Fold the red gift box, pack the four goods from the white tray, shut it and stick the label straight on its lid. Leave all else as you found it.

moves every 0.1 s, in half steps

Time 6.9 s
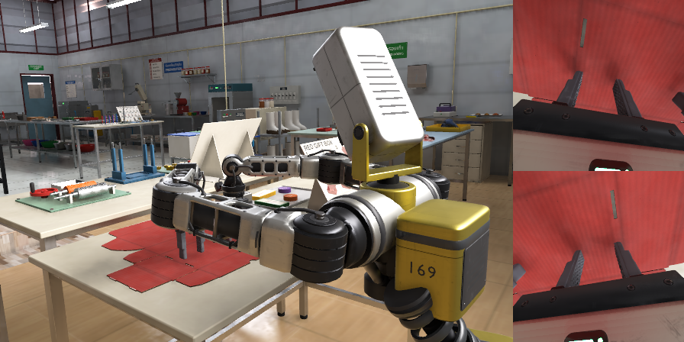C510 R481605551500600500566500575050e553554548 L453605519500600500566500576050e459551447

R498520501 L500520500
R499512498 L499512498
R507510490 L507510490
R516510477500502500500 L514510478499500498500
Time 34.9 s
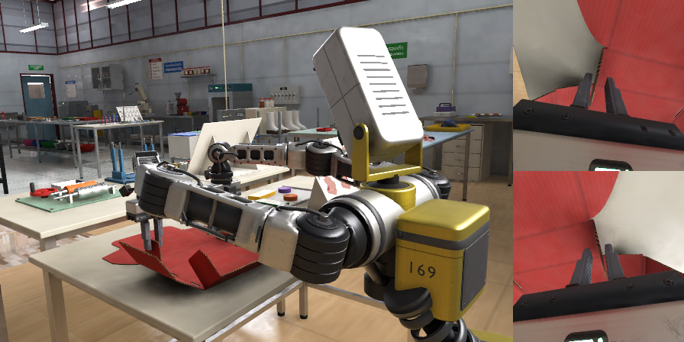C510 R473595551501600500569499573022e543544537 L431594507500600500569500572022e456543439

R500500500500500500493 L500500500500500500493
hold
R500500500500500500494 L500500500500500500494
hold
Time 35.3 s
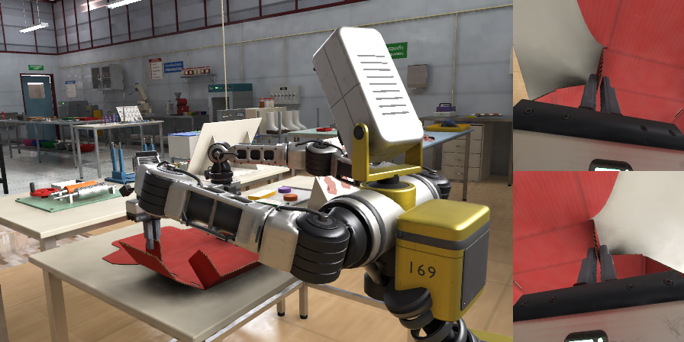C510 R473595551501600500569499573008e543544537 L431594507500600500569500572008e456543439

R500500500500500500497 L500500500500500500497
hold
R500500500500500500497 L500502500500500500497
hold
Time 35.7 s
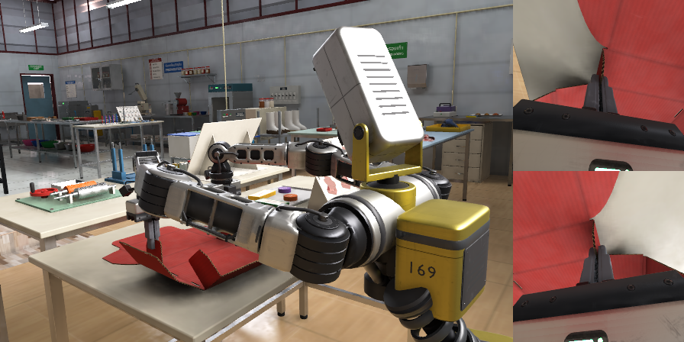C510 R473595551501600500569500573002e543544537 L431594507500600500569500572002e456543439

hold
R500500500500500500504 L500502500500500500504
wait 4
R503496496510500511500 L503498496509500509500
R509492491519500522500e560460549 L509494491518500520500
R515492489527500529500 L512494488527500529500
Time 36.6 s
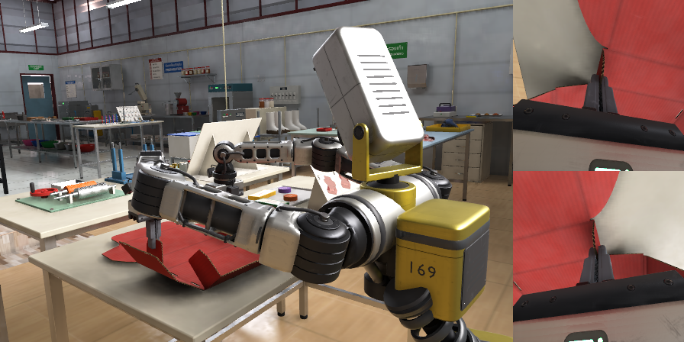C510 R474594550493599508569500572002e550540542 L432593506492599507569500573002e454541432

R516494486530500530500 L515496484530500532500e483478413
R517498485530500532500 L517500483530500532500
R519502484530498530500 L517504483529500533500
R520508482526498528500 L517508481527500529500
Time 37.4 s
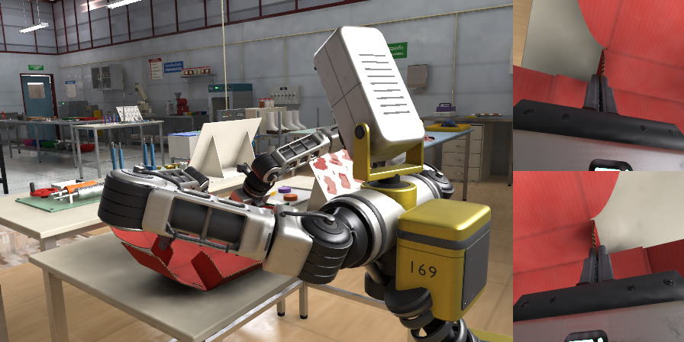C510 R482591542458581540569500572003e568529550 L440591498457581541569500572002e450538406

R531546472486500484500 L528544471486500484500
R530554470484500479500 L530556470479500479500
R528560474479498474500 L528564471477500473504
R523564478480498476500 L524568476477500475500
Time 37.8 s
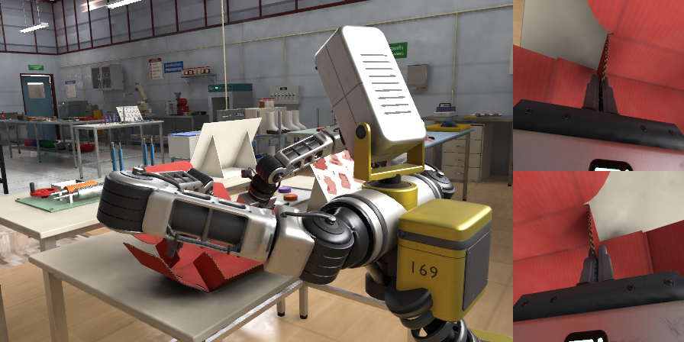C510 R488596537465587534569500572003e569530551 L446595493465587534569500572003e450538404

R517562483481498478500 L517562483482500480500
R507550492 L507552492
R501540497 L501540497491500491500
hold
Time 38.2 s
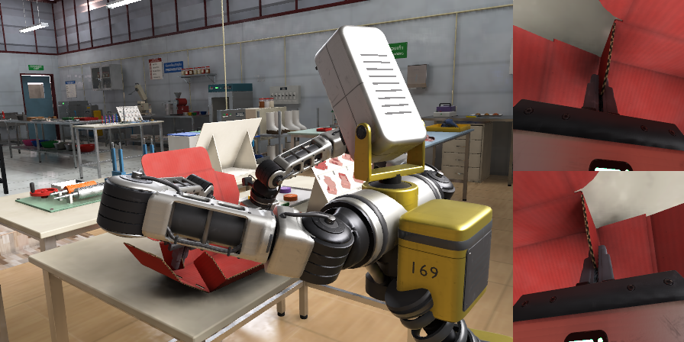C510 R491601534470591528569500572002e568532551 L449601490469591529569500572003e450540405

L496530502
R496524502495500494500 L496524502495500494500
L496520502
hold
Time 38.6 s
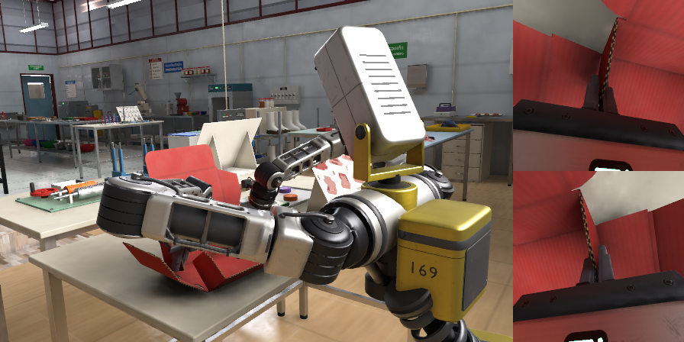C510 R491602534471592528569500572003e568533551 L449602490471592528569500572003e450540405

R497520504496498495515 L496520502496500495490
R498518501496498495513
R500510500497500495520
R504466494
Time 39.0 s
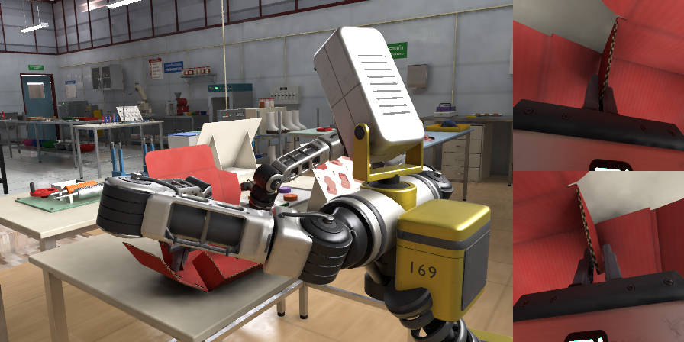C510 R491604534472592527569500572024e567533552 L448602490471592527569500572002e450540405

R510430489499500498503
R513406490497504499500e523452487
R513396490496512500507e522448481 L496520502495500494500
R518412487490534498500 L498520501491500491500e500498513
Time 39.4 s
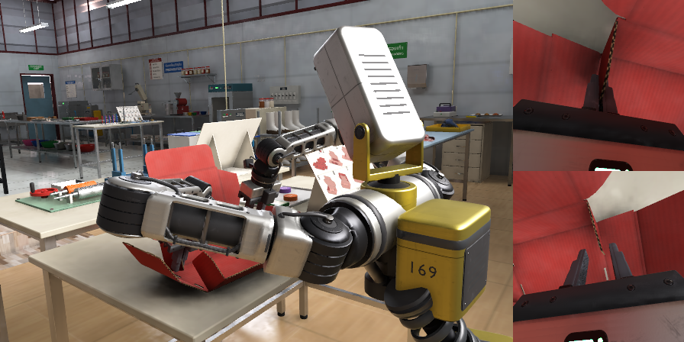C510 R494584531473593526572501570034e572524549 L448602490471592527569500572002e450540406

R526442481483558497507 L497520499489500485500e501496515
R529468477481570498500 L499522498486500484500
R531484477479572499507 L501524497486500484500
R531494477479572499500 L501526497485500483500
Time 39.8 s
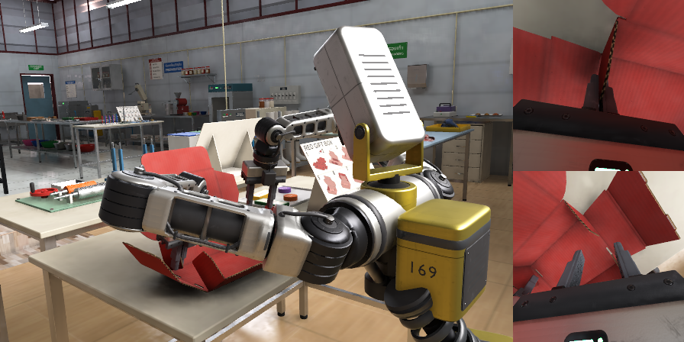C510 R500575526486596523596507527048e572518545 L448601490477595522569500573003e450538408

R529498477482572500506 L503528496483500482500
R527504477482572500500e507486492 L503528496483500482500
R528508476479572499508e511488495 L503530496485502483500
R528514476479570499500e514494502 L503528496485502483500
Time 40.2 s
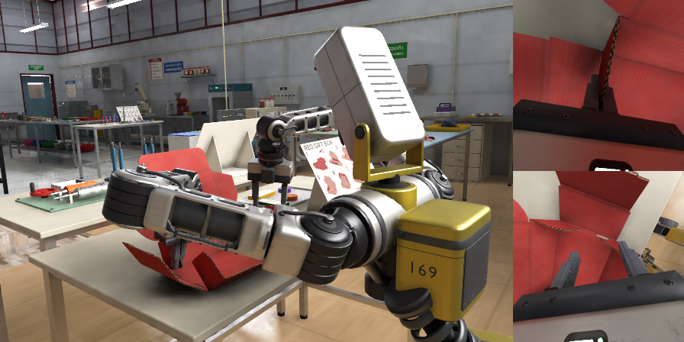C510 R507575521497599513596507472062e574515544 L448601490484598515569500572003e450539411

R525522477479570499503e514500507 L503528496483500482500
R519540480482560500500 L503528496485500483500
R515554484487546500500 L503530496489502485500
R504546494494526501500 L503530496490502489500
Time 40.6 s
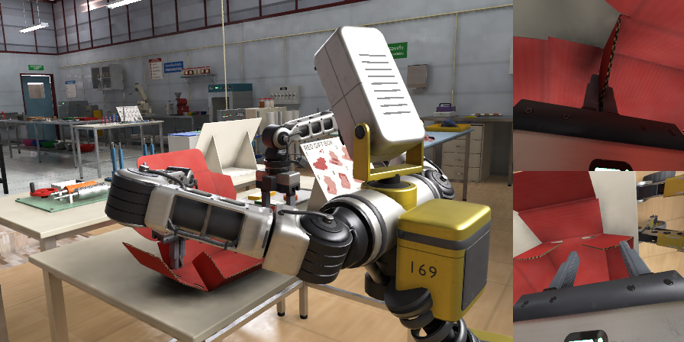C510 R512583516500600501574501432065e576517546 L449601490491599509569500572003e450539414

R494526505502508504507
R481506516510500511500
R472494526517500517503
R468494530517500517500 L501528497494500492500
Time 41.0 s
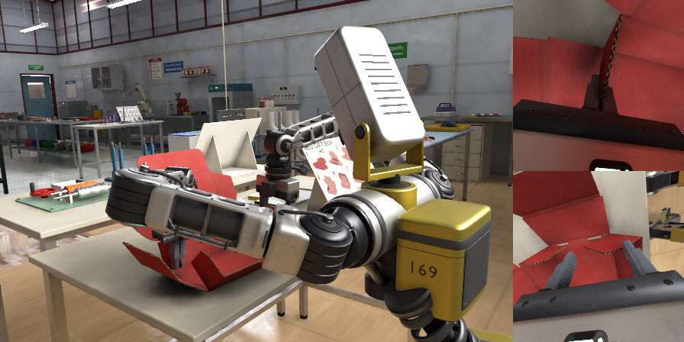C510 R509585519492599507570511430076e577516546 L449601490491599508569500572003e450539414

R466498531516502515500
R465506530
R468512526504504503500e484502494
R470516525503506501500
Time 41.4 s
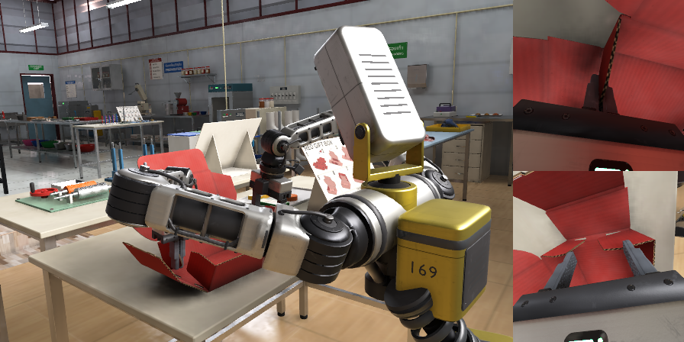C510 R503584524486598514568520429075e575516545 L449601490492599508569500572002e450539414

R470520525500506500500
R474526521496502495500
R479530516491500491495
R488532508486496484500
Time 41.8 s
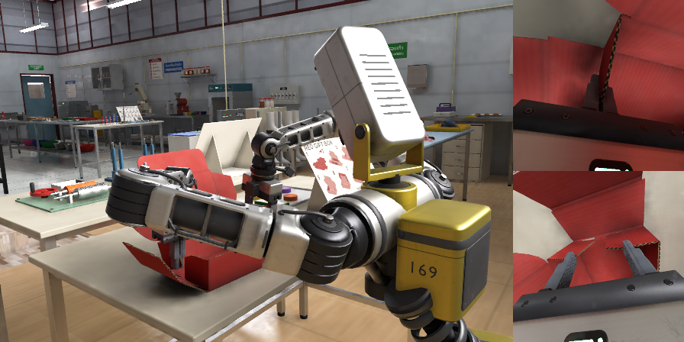C510 R498587529489599511567515427075e570519545 L449601490492599508569500572002e450539414

R497532499483492482483
R499540498483492482500
R503546496483494482500
R502546499488496484500
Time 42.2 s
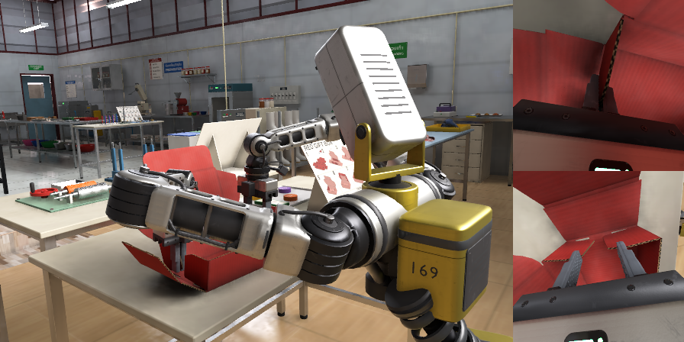C510 R498587527498600500570502429057e567523546 L449603489492599507569500572003e450539414

R502546504
hold
hold
R500544504494498492497 L495506504495500494515
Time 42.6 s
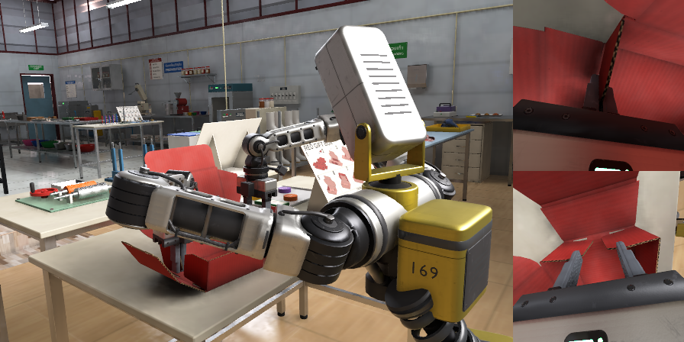C510 R498587527499600500571501429056e567523546 L449603489492599507569500572003e450540414

R500544504494498492487 L497500504495500494510
R504544503493498490500 L497498504
R502536504496500491491
R502538504495500489500
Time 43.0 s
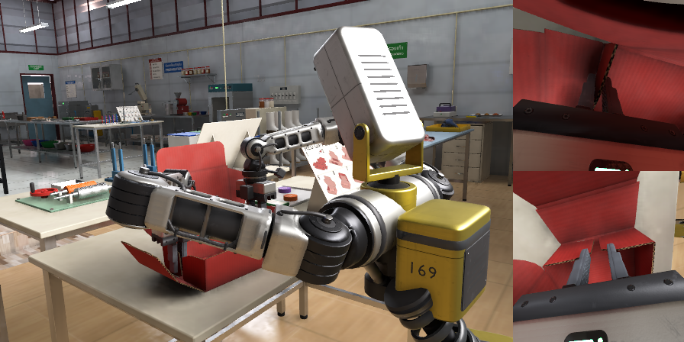C510 R498590527502600497571496429028e566525547 L449603489494600505569500572013e450540415

R501532502495498494491
R501534502495498494500 L498502501
R503528501497500495500
hold
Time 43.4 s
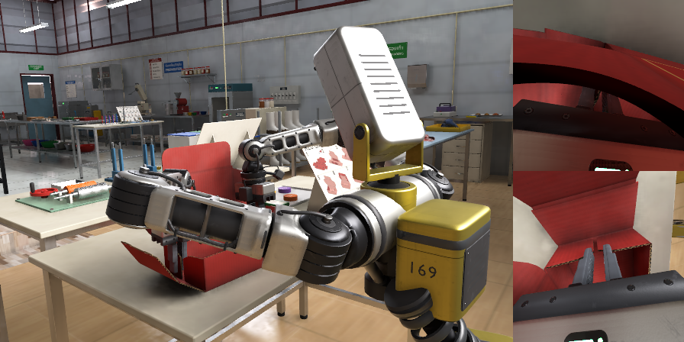C510 R498591527505600494571492430017e565526547 L449603489495600505569500572012e450540415

R502530504498500496500
hold
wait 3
L497504504
hold
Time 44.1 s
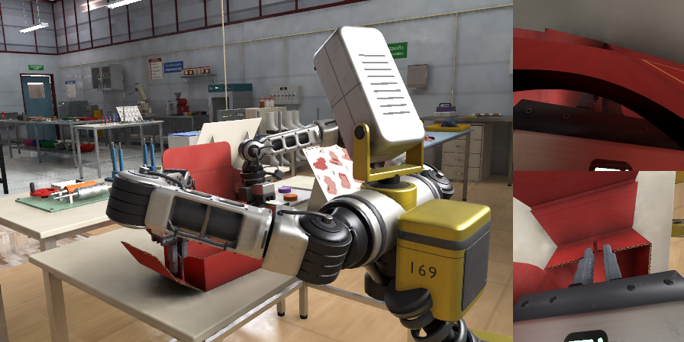C510 R498591527505600493571491430016e565527547 L449603489495600505569500572012e450540415

L497504504
hold
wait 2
L498496501500500500506
L500486500500500500507
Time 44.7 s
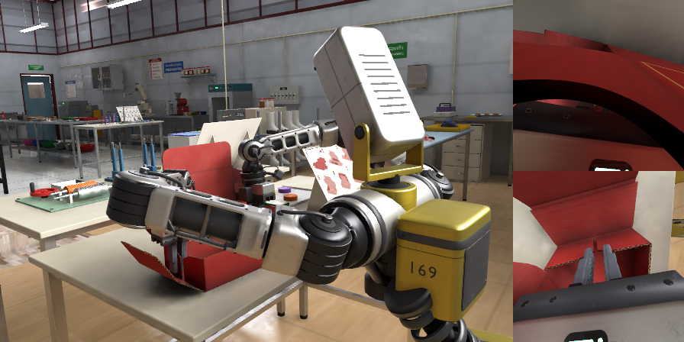C510 R498591527505600493571491430016e565527547 L449602490495600505569500572018e450540415

L501462497
L501436493501500497500
L500414487505500496500
L499406478506498495504e510468464
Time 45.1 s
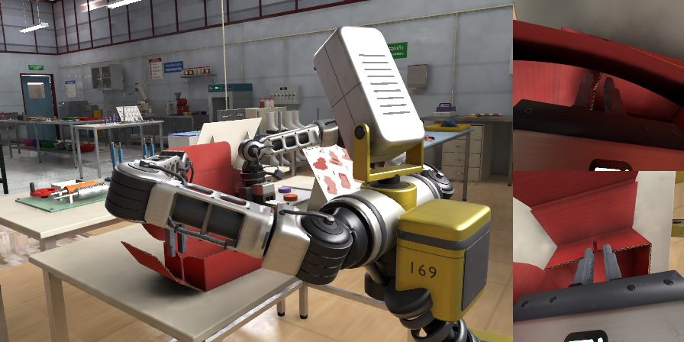C510 R498591527505600493571491430016e565527547 L449589487496600507569498572020e451535412

L489418457515498489500e508484432
L477440436525498484500
L465468421532498478500
L459488418535498477506
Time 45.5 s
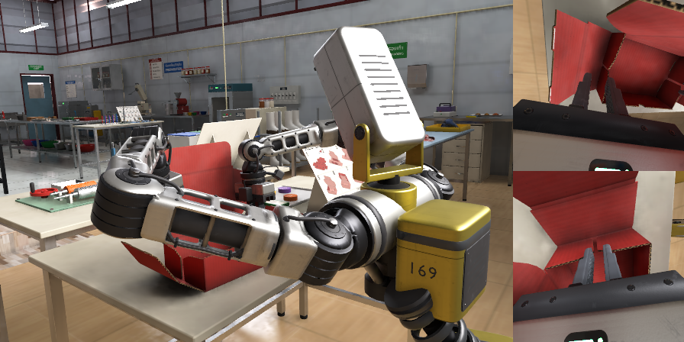C510 R498591527505600493571491430016e565527547 L445575474507597525567477571024e452537392

L449506420536498474500
L443518425540498472504
L436534439544496471500
L438542456542496472500
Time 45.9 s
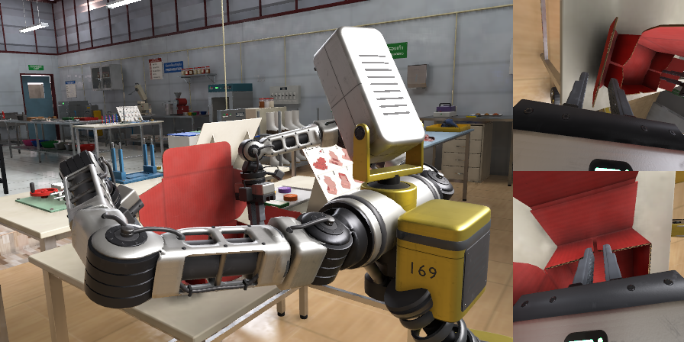C510 R498591527505600493571492430016e565527547 L433578458525581553557443560034e457551371

L458538482527498483500
L481530502514498491500
L493526512507498497500
L495526513505500497500
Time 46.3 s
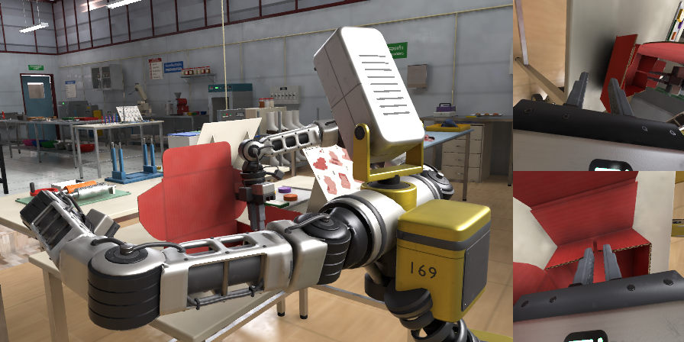C510 R498591527505600493571491430016e565527547 L427585456531569565550430551034e458555369

L498524514505500496500
Re495510503 L496524515506500495500e496526506
Re495508503 L500530520505500496500e494538507
L510544535e493532514
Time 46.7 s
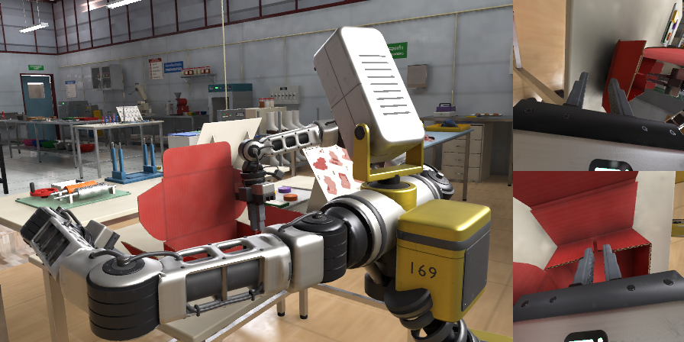C510 R498591527505600493571491430016e565527547 L427590459534565568547426548034e457560370

L519546546502500499500
L516536539
L508520523
L502510510
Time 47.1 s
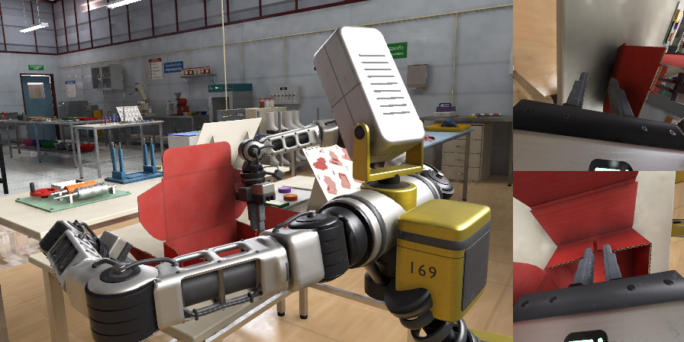C510 R498591527505600493571491430016e565527547 L430597467534565568547425547034e456563373

hold
hold
hold
L508488512501500497500
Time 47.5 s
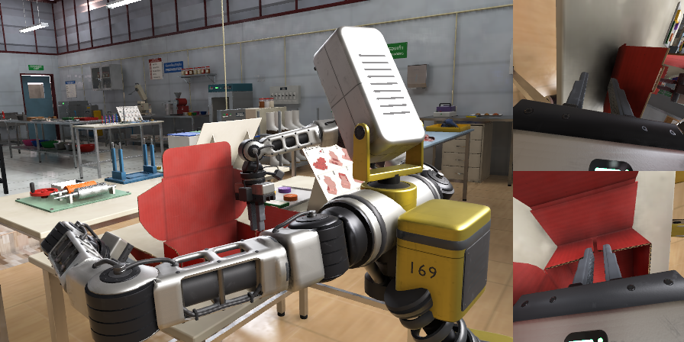C510 R498591527505600493571491430016e565527547 L431597467534564569547425547034e456563373

L519474522502500495500
L527466529505500496500
L529464533505498497500
L533466538505496497500
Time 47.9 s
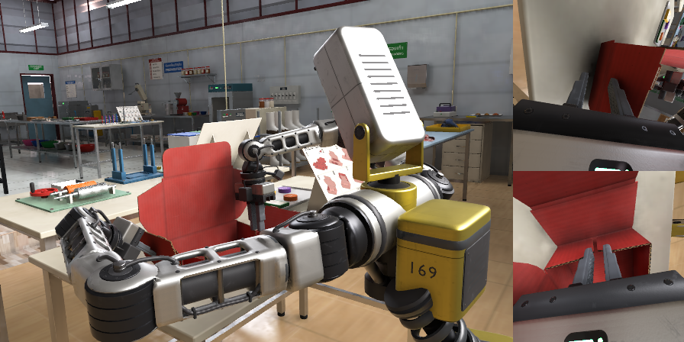C510 R498591527505600493571491430016e565527547 L437589473535561571545423545033e456562373

L537472542505496497500
L539482546506496499500
L542488547
L542496547504498498500
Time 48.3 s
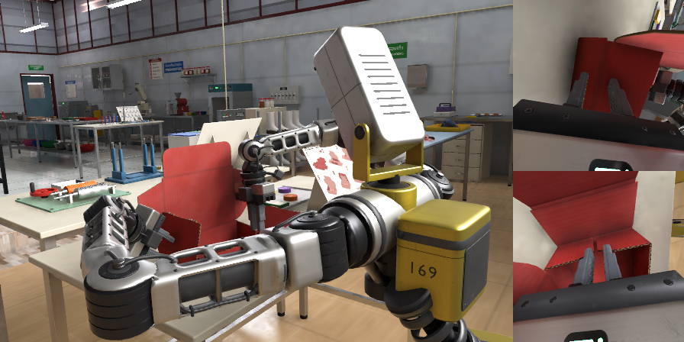C510 R498591527505600493571491430016e565527547 L447585483533558574543421543033e455562375

L538504544504496498509
L525510530495494509500e493488512
R501530502 L513510518486494522506
L507510514480494529500
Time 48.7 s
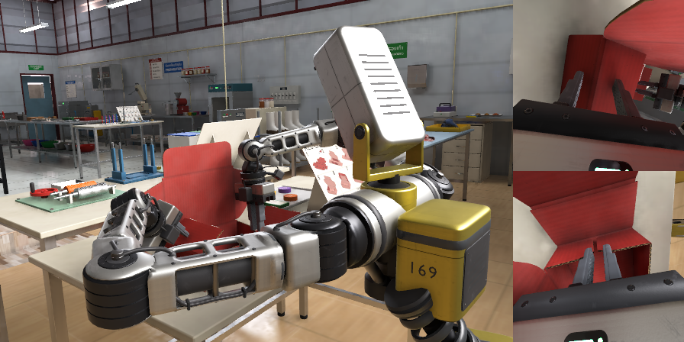C510 R498591527505600493571492430016e565527547 L452586488523565572549428549048e453560378

L504512514475494532510
L503514516470494536500
L504518518468496539506
L505526515465498538500
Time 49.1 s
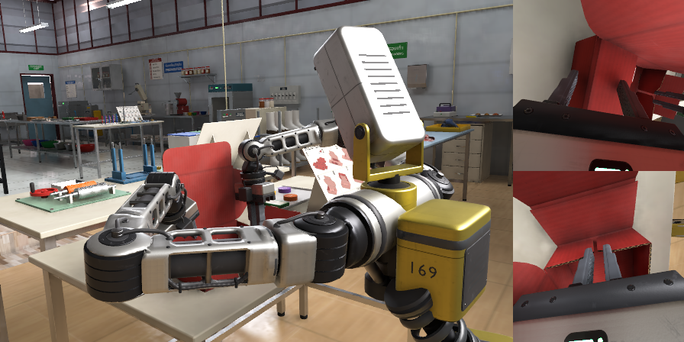C510 R498591527505600493570492430016e564527547 L453589491501582557564456563064e450555387

L502530514462498538500
L501528511463498535500
L498526505468498530500
L498526501472500526500
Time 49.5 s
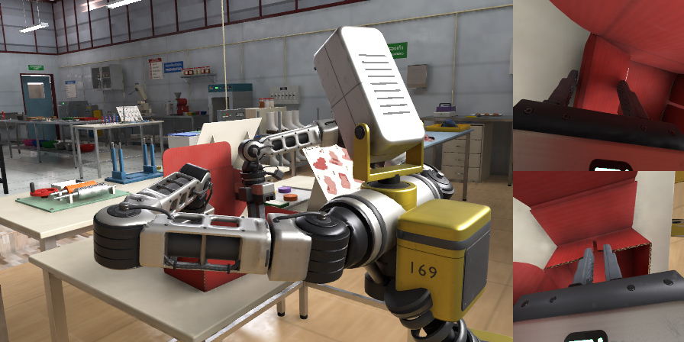C510 R498591527505600493570491430017e564527547 L454594493478590536570489571064e448550402

L496526500476500520488e500484547
L494532496485500511500e501492526
L490536493494500505476
L490534493
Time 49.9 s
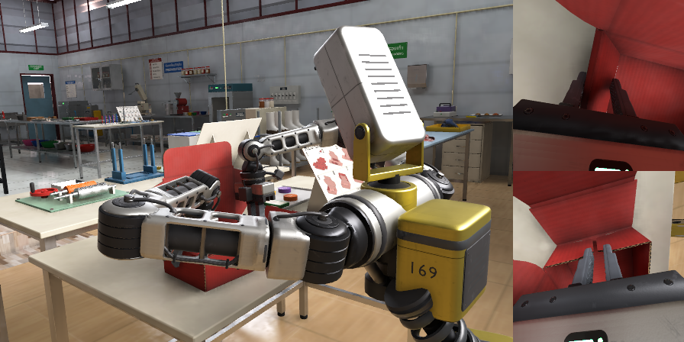C510 R498591527505600493570491430017e564527547 L453599491470591529570501571039e448549407

L493532494499500498486
L489522492
L490516493499500498488
L487504491
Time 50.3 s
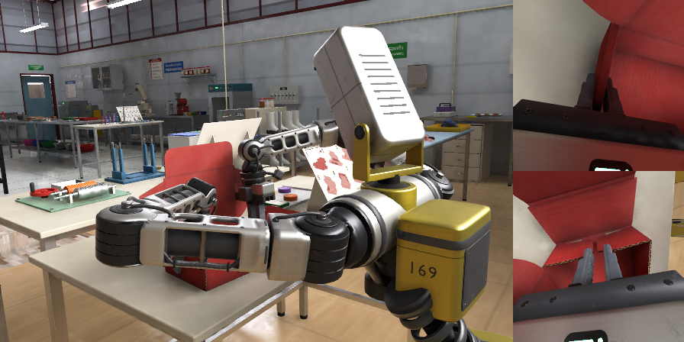C510 R498591527505600493570491430017e564527547 L451602490471591529571500571014e448551404

L489500492498500501493
L490496493
L491492495
L492490497
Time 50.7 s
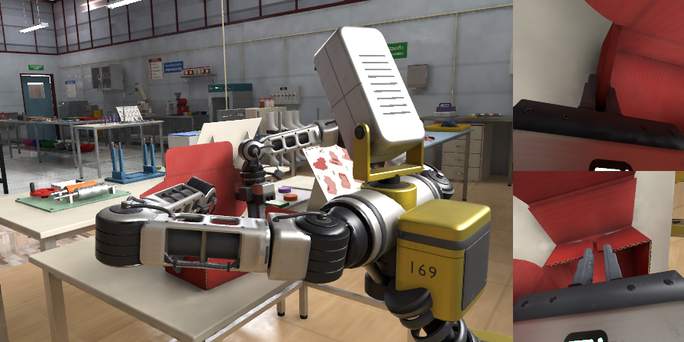C510 R498591527505600493571491430017e564527547 L451602489471591528571501571009e448551404

L492488497
L492488497
hold
R504530503 L493496499503500496500
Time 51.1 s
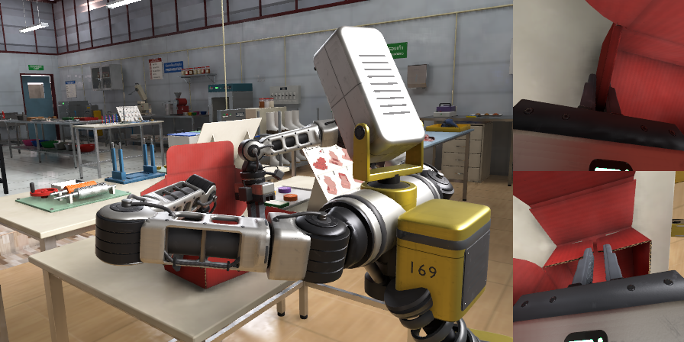C510 R498591527505600493571491430017e564527547 L450601489470591527571502571009e448550404

hold
hold
L493514499
L493530499
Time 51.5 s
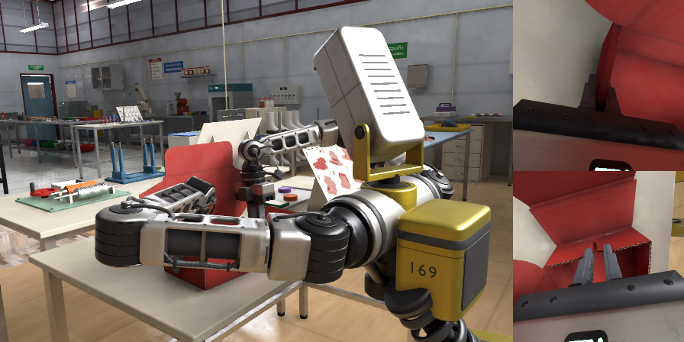C510 R498591527505600493570491430017e564527547 L450603489471591529571501571009e448551404

L493536499
L495542498
L495546498
L496548497
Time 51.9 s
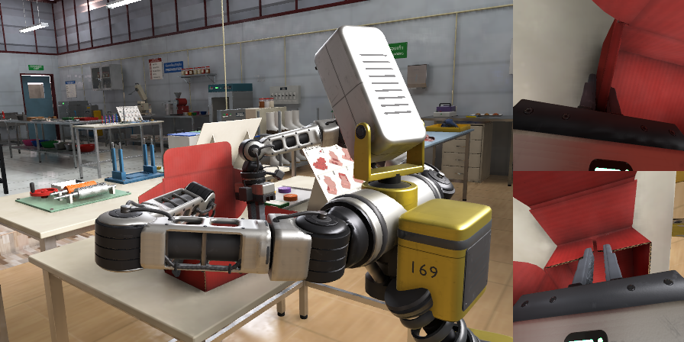C510 R498591527505600493570492429017e564527547 L450604489470591530571500571009e448552403

hold
hold
hold
L496514500
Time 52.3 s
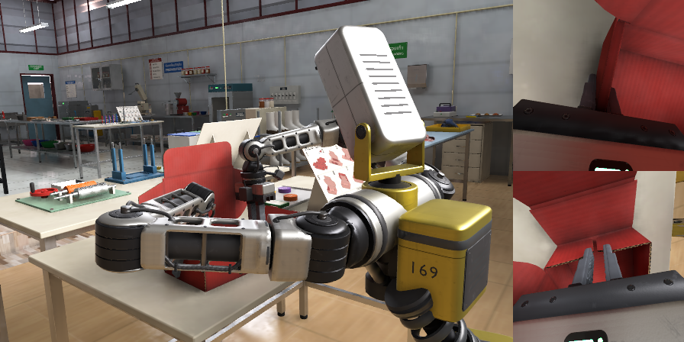C510 R498591527505600493570492429017e564527547 L450605489471591529571500571009e448553403

L496490500497500499495
L496484500500500500495
L494486501503500501495
hold
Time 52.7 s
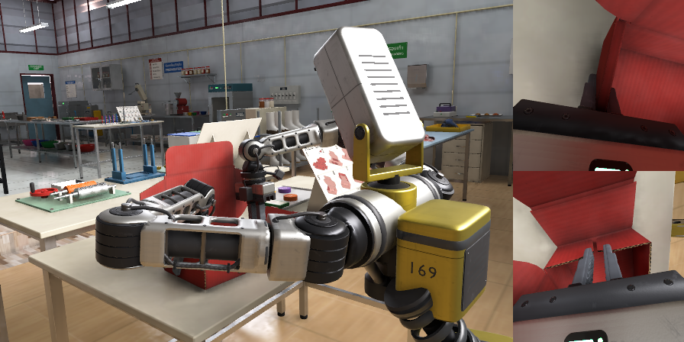C510 R498591527505600493570491430017e565527547 L450603488471592527571502571009e448552404

L495496503504500500506
L495502503
L494512501
L494522501
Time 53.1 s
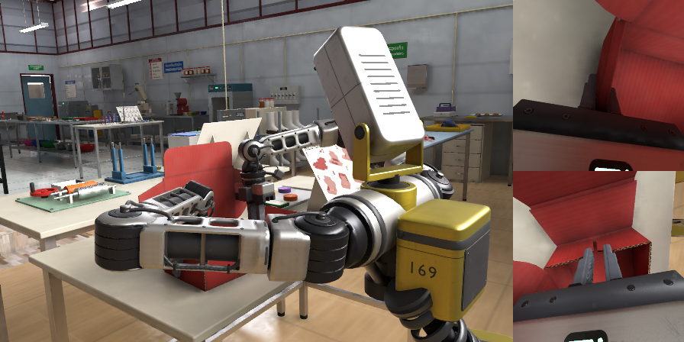C510 R498591527505600493570491430017e565527547 L450605488472592528571500571009e448552403

L494528501
L494538501
L494548501
L496550500
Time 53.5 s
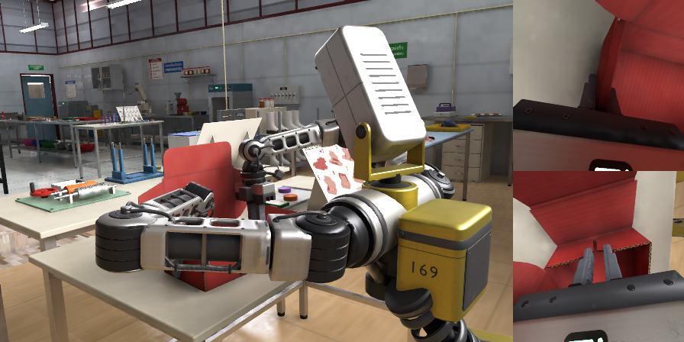C510 R498591527504600493570492429017e564527547 L450605488472592529571500571009e448553403

hold
hold
L496530500
L496514500500498500490
L496510500
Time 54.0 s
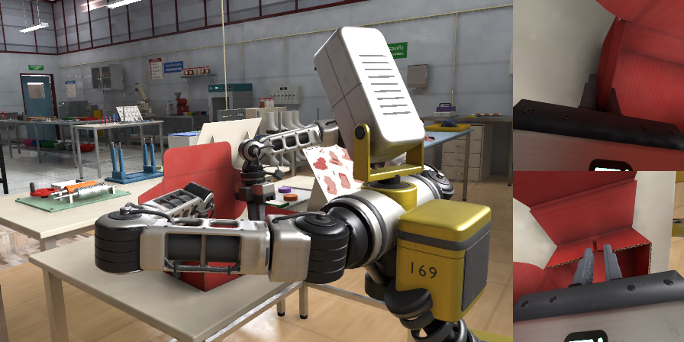C510 R498591527505600493570492429017e565527547 L450605488472592529571500571009e448553403

L493510499
hold
L493512499
L493520499
L495528498
L495536498
L493542499e500506500
Le500506500
